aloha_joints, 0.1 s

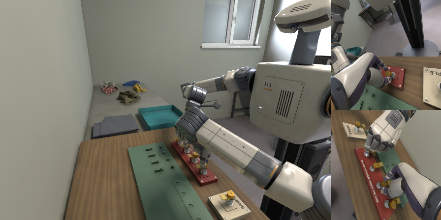R joints 55 57 -63 135 54 -70 35, 429 -133 62, 1 0 -100, 78 62 0, 8, tips 15 30 124, 16 62 126, 7 44 64, -10 41 57, -22 41 51. L joints 66 21 -66 93 103 -95 -71, 430 7 63, 0 0 -100, 78 62 0, 8, tips 16 -31 124, 16 -62 126, 7 -45 64, -10 -41 57, -22 -41 51. Torso joints 659. Base. Camera 740 439 457, -32 -88 -35, -94 34 0
[1.147, 0.371, -1.150, 1.624, 1.806, -1.654, -1.245, 0.08, 0.016, -0.031, 0.124, 0.016, -0.062, 0.126, 0.007, -0.045, 0.064, -0.010, -0.041, 0.057, -0.022, -0.041, 0.051, 0.964, 1.003, -1.095, 2.355, 0.942, -1.216, 0.615, 0.08, 0.015, 0.030, 0.124, 0.016, 0.062, 0.126, 0.007, 0.044, 0.064, -0.010, 0.041, 0.057, -0.022, 0.041, 0.051, 0.659, 0.000, 0.000, 0.000]

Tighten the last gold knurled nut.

[1.100, 0.470, -1.117, 1.765, 1.707, -1.467, -0.911, 0.13, 0.015, -0.028, 0.124, 0.016, -0.064, 0.126, 0.007, -0.045, 0.063, -0.010, -0.041, 0.057, -0.022, -0.040, 0.052, 1.029, 1.035, -1.132, 2.246, 1.267, -1.072, 0.115, 0.13, 0.015, 0.027, 0.124, 0.015, 0.065, 0.126, 0.007, 0.044, 0.065, -0.009, 0.041, 0.057, -0.021, 0.041, 0.051, 0.658, 0.000, 0.000, 0.000]
